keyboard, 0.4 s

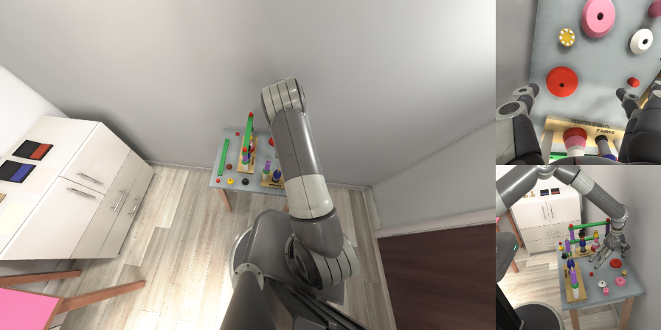R 177 813 612, 2 100 -9, 15 -9 -98, 145, tips 0 -86 176, 30 124 157, 0 83 178, -30 125 157. Camera 870, 0 88 48, 100 0 0

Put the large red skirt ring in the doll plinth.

> f7 s1 k1
